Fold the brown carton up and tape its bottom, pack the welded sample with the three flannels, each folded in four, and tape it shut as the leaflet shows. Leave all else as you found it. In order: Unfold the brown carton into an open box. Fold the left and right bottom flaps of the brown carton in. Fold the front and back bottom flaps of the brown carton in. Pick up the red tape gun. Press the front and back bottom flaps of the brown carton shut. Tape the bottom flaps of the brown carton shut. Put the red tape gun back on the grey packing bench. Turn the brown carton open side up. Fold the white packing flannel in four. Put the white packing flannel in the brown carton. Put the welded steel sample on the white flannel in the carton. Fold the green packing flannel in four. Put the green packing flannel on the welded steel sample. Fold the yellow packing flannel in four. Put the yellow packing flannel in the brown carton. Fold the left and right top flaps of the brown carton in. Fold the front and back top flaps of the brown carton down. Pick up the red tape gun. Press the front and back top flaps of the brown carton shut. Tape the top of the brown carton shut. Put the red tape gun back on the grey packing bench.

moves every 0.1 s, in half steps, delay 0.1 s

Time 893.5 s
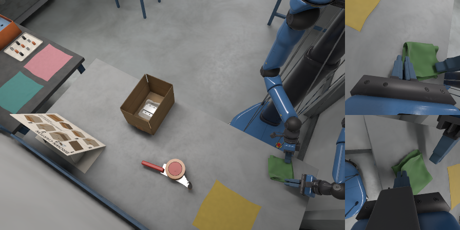C565 R641806318508578438454448428002e620754432 L630802290438574526533495594009e700747347

hold
hold
R501500503500500500516
R502500504
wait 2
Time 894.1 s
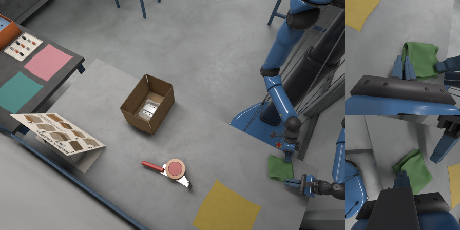C565 R641807318508578438454448428002e620754433 L630802290438574526533495594009e700747347

hold
R501500503 L501498498
R505494508 L507494497
R508488514 L513488494498502499504
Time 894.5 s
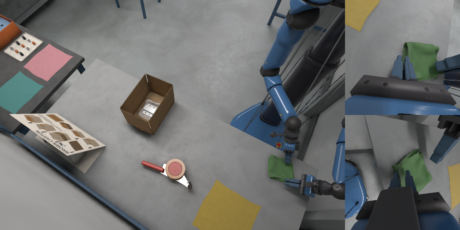C565 R641806318508578438454448428018e620754433 L630802290438574526533495594009e700747347

R511480521500502500500 L521482492497504498500
R513474525503504499500 L524476491496504500507
R504470517509514496503 L525476490496504500500
R491468506516524493504 L526476488497504498506
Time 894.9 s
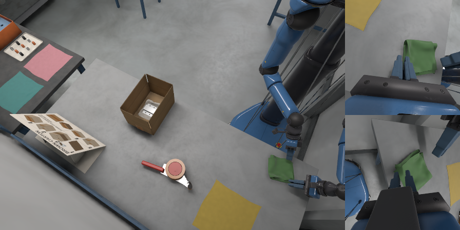C565 R643802323507579438453448429018e619754436 L634798288439575525535497594013e701747347

R487470499519526493500 L525476487497504498500
R484474495519528493500 L525478487497504498500
R483482494519528493500 L521482489
R482488496515528491505 L515486495498502499500
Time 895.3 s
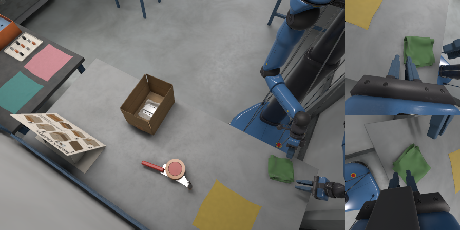C565 R641797323501585447439459433022e621754430 L639793286441576525537499593019e702747346

R480496495514528490500 L508492498
R478504494514528490500
R476506492514528490500
R477504491513530487505
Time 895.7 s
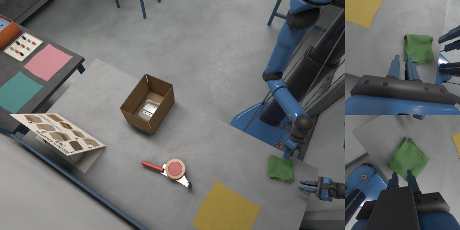C565 R636795322497591459421473445027e622753423 L642791285441577525539500592019e703747346

R479504492513530487500
R479504492514528490503
R478504494514528490500
R480504495512528489503
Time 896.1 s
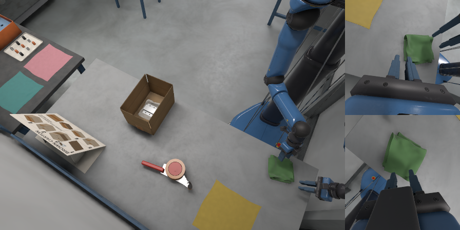C565 R631796320498595469408486463035e622753416 L642791285441577525539500592019e703747346

R479504492512528489500
R479504492515528488500
R479502492515528488500
R481502493512528489505
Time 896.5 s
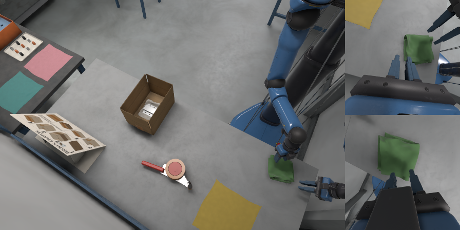C565 R627797318501598479401497483038e622751409 L642791285441577525539500592019e703747346

R481504493512530489500
R481504493512528489500
R483502494511524490500
R485502493510522492503
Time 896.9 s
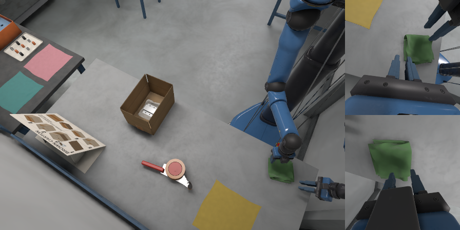C565 R622798316506599488400507506043e620749403 L642791285441577525539500592019e703747346

R489502495509518494500
R492500497505512496500
hold
hold
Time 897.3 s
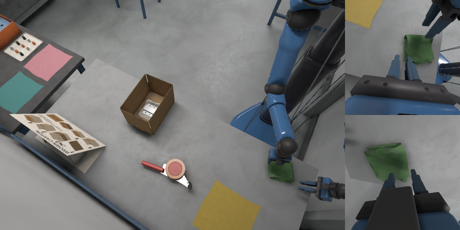C565 R620799315510599493403511520046e618748399 L642791285441577525539499592019e703747346

R500498500500500500500
hold
R500502500
R499508497
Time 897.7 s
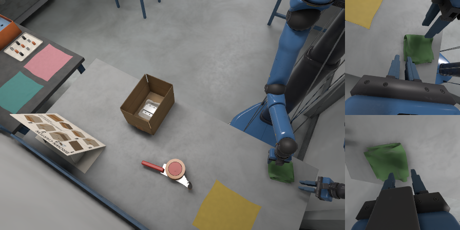C565 R619798315510599493403511520046e618748399 L642791285441577525539500592019e703747346

R500516496
R501526491500498500500
R501532491
R499534490500498500500
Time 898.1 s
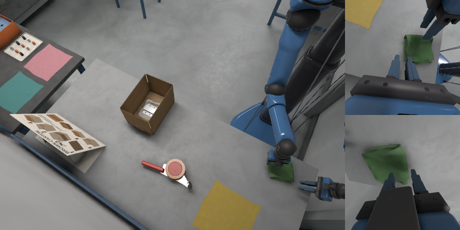C565 R619802314510599493403511520046e618747398 L642791285441577525539500592019e703747346

R501534491
R500528496
R500520500
R500510500
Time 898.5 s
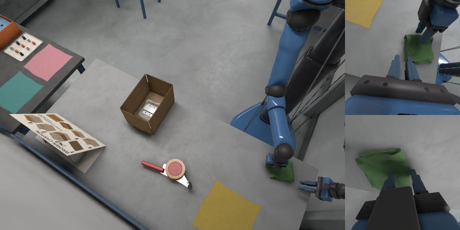C565 R620810312510599494402511519046e618747396 L642791285441577525539500592019e703747346

hold
R500500500
hold
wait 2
R500502500
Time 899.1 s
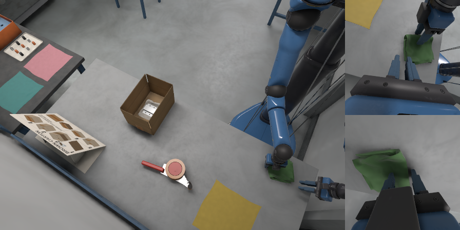C565 R619811312510599493402511519046e618747396 L642791285441577525539499592019e703747346

hold
R502502501500500500494
R504502500498500499500
R507502500499500497487
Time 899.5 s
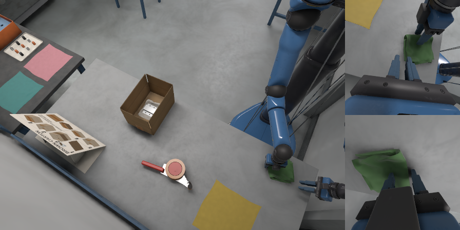C565 R620812312510599493402511519046e618747396 L642791285441577525539500592019e703747346

R510502499500500496500
R511502497499500494481
R509500496499500494500
R508500498499500494490
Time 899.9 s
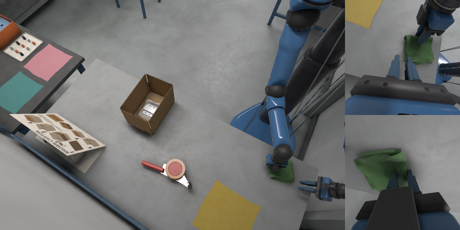C565 R621812312513599493403514519028e618747396 L642791285441577525539500592019e703747346

R508502498499500494490
R507502500499500494497
R507502500499500494500
R507502500499500494493
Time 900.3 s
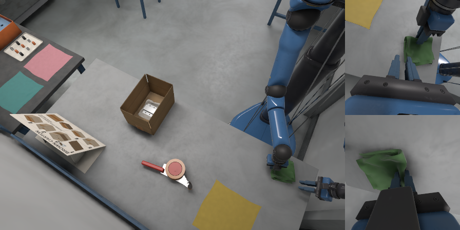C565 R623812312517598492403518519015e618747396 L642791285441577525539500592019e703747346

R506502499499500497492
R503502499500500500495
R503504499500500500495
R500504500498500499495
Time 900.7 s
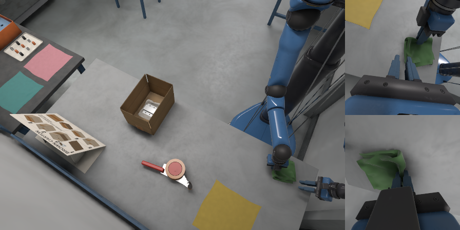C565 R623812312518598492404519519009e618747396 L642791285441577525539500592019e703747346

hold
R500504500500500500500
hold
hold
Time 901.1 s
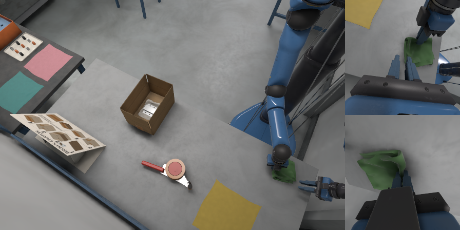C565 R623812311518598492404520518009e618747396 L642791285441577525539500592019e703747346

hold
R503494499
R507484500
R510472499
R514460497
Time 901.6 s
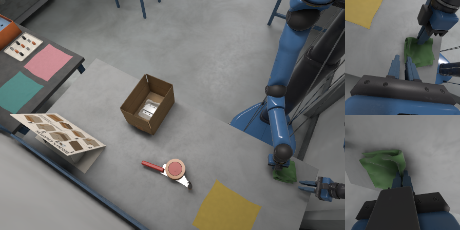C565 R624810311518598492404520518008e618747396 L642791285441577525539499592019e703747346

R521452497497504505500
R525448494493508512500
R526448495491512515500
R525448497491514515500
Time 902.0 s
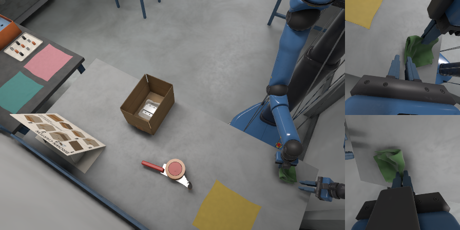C565 R629799310512598487403515522008e620747397 L642791285441577525539499592019e703747346

R521446497488516516500
R517442496487520513500
R511442497485522509500
R506446499484524507500
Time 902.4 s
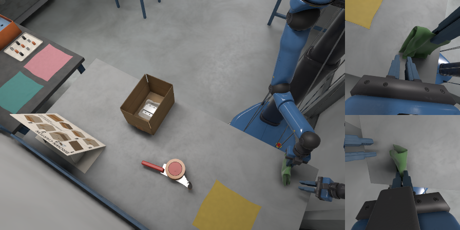C565 R633788310500598478406507532009e624748400 L642791285441577525539499592019e703747346

R494454501486526500500
R485464502487528494500
R480472502489528491500
R475478503493528489500
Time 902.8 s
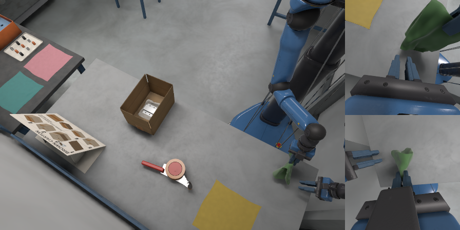C565 R632777310494594468414511549009e625749403 L642791285441577525539500592019e703747346

R475480503493528489500
R475480503491528488500
R475478503491528488500
R475478503491526488500
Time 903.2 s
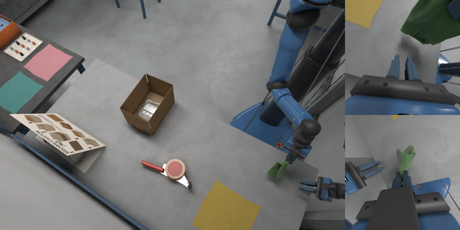C565 R626772310495593462430524568009e623750405 L642791285441577525539499592019e703747346

R475480503493526489500
R476482504493528489500
R476482504491528488500
R476482504491528488500
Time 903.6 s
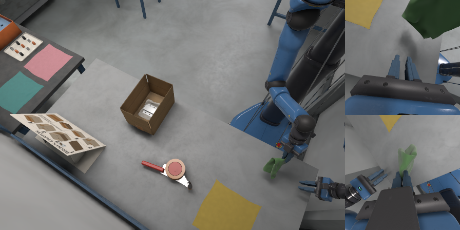C565 R621768311496591458449534579008e621750407 L642791285441577525539500592019e703747346

R476482504491528488500
R478482505491526488500
R478484505493526489500
R480484506493528489500
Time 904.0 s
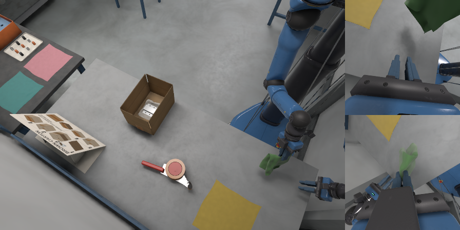C565 R615764312495588453470544585008e620751409 L642791285441577525539500592019e703747346

R480486506491528488500
R480486506491528488500
R480486506493528489500
R480486506491526488500
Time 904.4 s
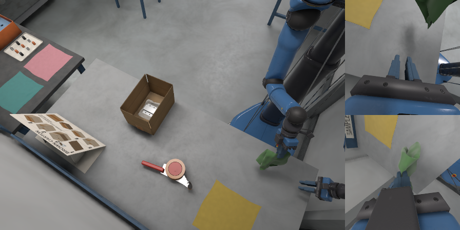C565 R611761313493586449494551586004e619752411 L642791285441577525539500592019e703747346

R480486506491526488500
R480486506493528489500
R480486506493528489500
R478486505491528488500
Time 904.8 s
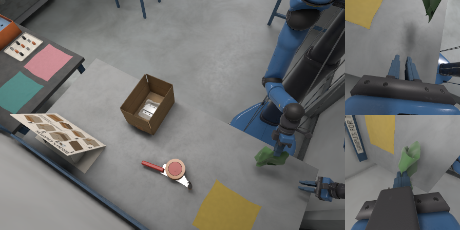C565 R606757315490583446517555582004e619752413 L642791285441577525539500592019e703747346

R478484505491528488500
R480486506491528488500
R482488506493524489500
R485488505494520491500
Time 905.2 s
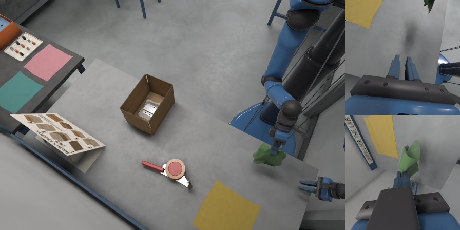C565 R601754316486581443539558572004e618752415 L642791285441577525539500592019e703747346

R488490504494516494500
R491494504498512496500
R494496501499506497500
hold
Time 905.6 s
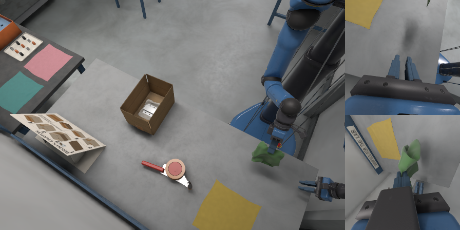C565 R599753317483580442549558565004e618752415 L642791285441577525539500592019e703747346

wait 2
R502500501
R502494501 L500494500
R500482500e500482500 L500480500e500482500
R500466500e499464502 L500464500e500464500
